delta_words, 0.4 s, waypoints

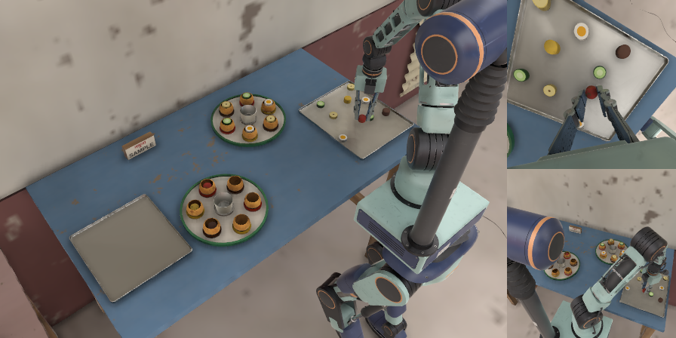R 367 1164 1291, 0 100 0, 99 0 -17, 26. Base. Camera 1217, -1 75 67, 100 1 0

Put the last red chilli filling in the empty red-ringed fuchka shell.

R left 45 up 46 near 41 tipaway 0 close 1 B500500500
